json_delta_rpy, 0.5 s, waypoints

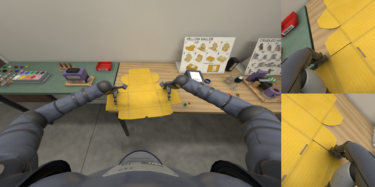R 575 -202 881, -11 -1 -99, 99 11 -11, 96, tips 15 -12 123, 21 106 124, 4 108 125, -13 106 122, -28 104 102. L 536 184 881, -11 -1 -99, -99 -12 11, 96, tips 15 12 123, 21 -101 126, 5 -108 125, -13 -107 122, -28 -104 102. Base. Head 0 52. Camera 125 -1 1453, 62 0 -79, 0 -100 0

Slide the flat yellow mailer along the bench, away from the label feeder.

{"right": {"position": {"x": -65.0, "y": 9.9, "z": 0.0}, "rotation": {"roll": 0.0, "pitch": 0.5, "yaw": -4.3}, "grip": 0.99, "thumb": {"thumb_x": 0.1, "thumb_y": 0.7, "thumb_z": 0.3}, "index": {"index_x": 0.2, "index_y": -0.6, "index_z": 0.1}, "middle": {"middle_x": 0.5, "middle_y": -2.1, "middle_z": 0.5}, "ring": {"ring_x": 0.1, "ring_y": -0.6, "ring_z": 0.0}, "little": {"little_x": 0.1, "little_y": -0.4, "little_z": 0.0}}, "left": {"position": {"x": -32.0, "y": 20.0, "z": -2.0}, "rotation": {"roll": -0.1, "pitch": 0.6, "yaw": -4.4}, "thumb": {"thumb_x": 0.0, "thumb_y": -0.2, "thumb_z": 0.2}, "index": {"index_x": 0.2, "index_y": -5.9, "index_z": -2.1}, "middle": {"middle_x": -1.5, "middle_y": 2.0, "middle_z": 0.6}, "ring": {"ring_x": 0.1, "ring_y": 0.2, "ring_z": 0.0}, "little": {"little_x": 0.1, "little_y": 0.0, "little_z": 0.0}}, "base": {"forward": -0.5, "left": 0.0, "turn_left": 0.0}}
